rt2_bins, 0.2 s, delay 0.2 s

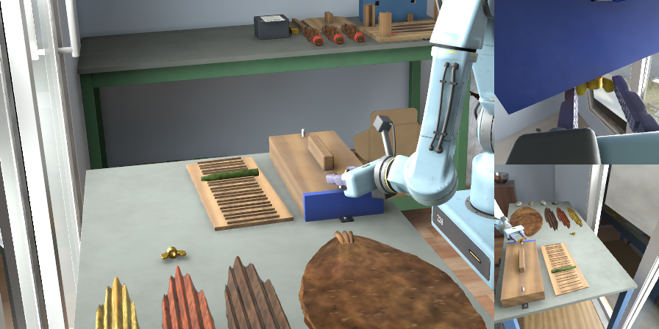R 419 89 79, 49 -85 -21, 86 50 -4, 42. Camera 813 1495 627, -13 -93 -34, -99 16 -5

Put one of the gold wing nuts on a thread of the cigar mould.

0 128 128 127 128 128 127 143
